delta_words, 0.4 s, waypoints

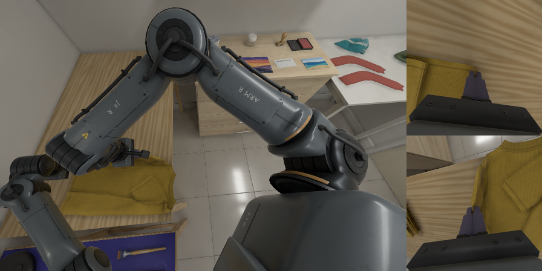R -276 543 169, -2 97 23, 9 23 -97, 4. L -585 612 132, -31 93 20, -5 -23 97, 3. Base. Head -56 65. Camera 663, 0 90 43, 100 0 0

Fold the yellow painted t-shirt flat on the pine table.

R right 4 up 7 near 36 tipnear 1 open 1 L right 1 up 2 near 14 tipaway 2 close 3 B500500500
